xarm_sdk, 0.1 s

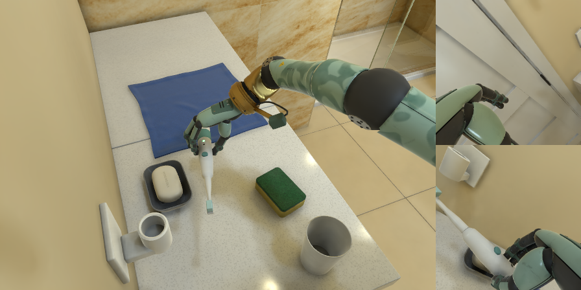R 357 -568 112, 26 10 -96, 94 -27 22, 22, tips 13 23 104, 17 57 105, 3 57 105. L 328 -23 401, 0 0 -100, -100 0 0, 81, tips 13 10 103, 18 -89 104, 3 -89 105. Camera 469 -168 593, -22 -63 -75, -94 34 -2
right.set_servo_cartesian([356.8, -568.2, 112.2, 166.9, -9.7, 76.2])
right.set_gripper_position(232)
right.move_thumb(13.1, 22.6, 104.2)
right.move_index(17.2, 56.9, 105.2)
right.move_middle(3.0, 57.4, 104.9)
left.set_servo_cartesian([328.1, -23.1, 401.2, 179.9, 0.2, -89.9])
left.set_gripper_position(850)
left.move_thumb(12.7, 10.3, 103.3)
left.move_index(17.8, -89.0, 104.3)
left.move_middle(3.5, -89.5, 105.3)

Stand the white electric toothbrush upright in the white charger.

right.set_servo_cartesian([368.6, -551.4, 162.2, 164.5, -18.4, 73.7])
right.set_gripper_position(74)
right.move_thumb(15.0, 43.5, 97.2)
right.move_index(16.8, 43.1, 101.1)
right.move_middle(3.4, 49.8, 102.2)
left.set_servo_cartesian([328.0, -23.4, 401.3, 180.0, 0.1, -90.0])
